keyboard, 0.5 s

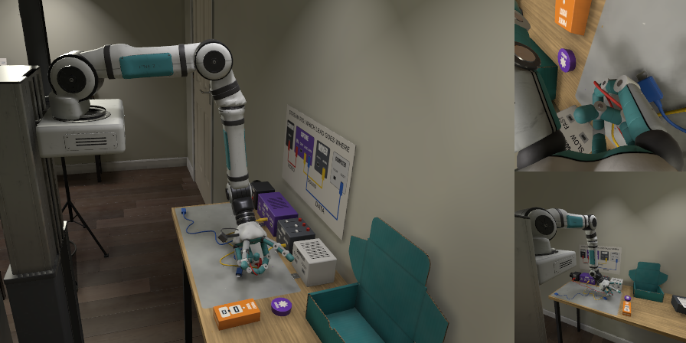R 35 715 978, 27 74 -61, 29 54 79, 84, tips 0 -124 124, 3 -5 137, -12 -17 93, -6 1 137, -111 -36 130. Base. Camera 745, 2 37 93, 100 -5 0

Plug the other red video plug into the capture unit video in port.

> d2 f1 s18 z2
